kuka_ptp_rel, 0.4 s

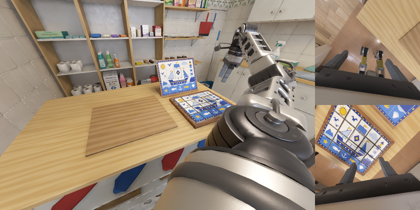R joints 96 100 -59 50 -110 115 -77, 161 -740 172, 11 4 -99, 38 -92 1, 66. L joints 129 39 -99 104 -57 98 -115, 377 145 246, 0 0 -100, 0 -100 0, 110. Torso joints 379. Base. Head -52 36. Camera 94 -69 389, 50 -64 -58, -78 -62 0

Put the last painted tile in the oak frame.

R: PTP_REL {A1 -26.46, A2 5.60, A3 22.85, A4 4.24, A5 11.48, A6 0.23, A7 22.55}
L: PTP_REL {A1 0.10, A2 0.09, A3 -0.20, A4 0.08, A5 0.03, A6 -0.14, A7 -0.09}
